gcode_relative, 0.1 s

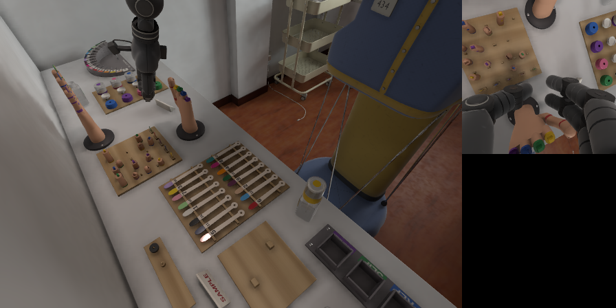R 757 -329 968, 18 -29 -94, -33 -92 22, 18, tips 0 -21 176, 15 20 178, -15 20 178. Base. Camera 853 332 1365, -32 -58 -75, -85 53 -5

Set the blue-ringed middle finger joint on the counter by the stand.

G91 G1 X8.0 Y4.1 Z-9.2 A-0.6 B-1.6 C3.7 S18.2
